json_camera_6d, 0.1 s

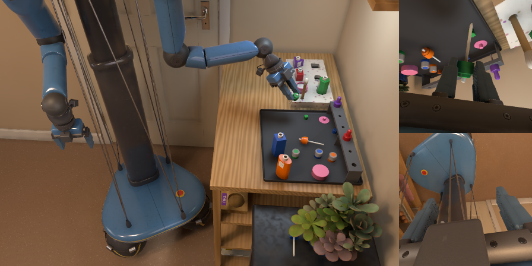R -448 42 1235, 1 59 81, -100 5 -3, 94. L 366 -153 1325, 59 72 36, 68 -69 25, 27. Base. Camera 1821, -5 -69 -72
{"right": {"position": [-0.448, 0.042, 1.235], "rotation": [0.060, 0.808, -0.586, -0.998, 0.055, -0.028], "gripper": 0.094}, "left": {"position": [0.366, -0.153, 1.325], "rotation": [-0.425, -0.096, 0.900, 0.683, -0.687, 0.249], "gripper": 0.027}, "base": [0.000, 0.000, 0.000]}

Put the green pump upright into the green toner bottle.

{"right": {"position": [-0.448, 0.042, 1.235], "rotation": [0.060, 0.808, -0.586, -0.998, 0.054, -0.028], "gripper": 0.094}, "left": {"position": [0.394, -0.183, 1.326], "rotation": [-0.436, 0.259, 0.862, 0.490, -0.735, 0.469], "gripper": 0.021}, "base": [0.000, 0.000, 0.000]}
